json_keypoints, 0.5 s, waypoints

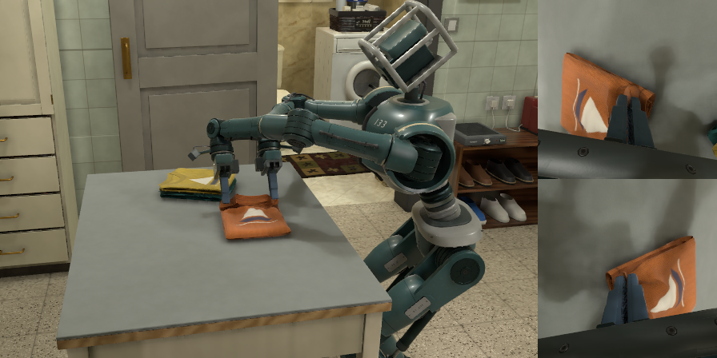R 413 59 46, -11 55 -83, -15 82 56, 3. L 550 93 46, -11 55 -83, 15 -82 -56, 4. Base. Camera 447 1646 709, -1 -93 -36, -100 1 1
{"right": {"points": [425.6, -6.9, 145.7, 414.3, 48.9, 39.4, 410.9, 68.2, 52.4]}, "left": {"points": [562.9, 27.2, 145.6, 552.0, 83.0, 39.3, 548.5, 102.3, 52.4]}, "base": [0.0, 0.0, 0.000]}

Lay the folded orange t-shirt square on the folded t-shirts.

{"right": {"points": [427.6, -12.1, 144.1, 415.6, 45.2, 38.9, 412.7, 61.5, 50.0]}, "left": {"points": [563.9, 22.5, 143.3, 552.8, 79.9, 38.0, 549.8, 96.2, 49.2]}}
